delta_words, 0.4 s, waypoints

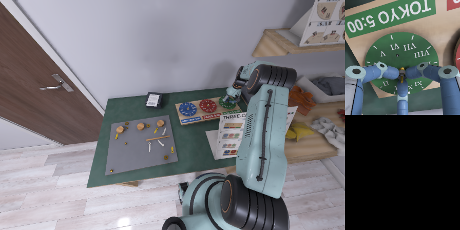R 429 678 590, 0 100 0, -84 -1 54, 14, tips 0 -16 132, 13 7 132, -12 7 132. Base. Head -7 56. Camera 733, 0 83 56, 100 0 0

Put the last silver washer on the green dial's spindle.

R down 6 close 14t500502499i497498498m503498498
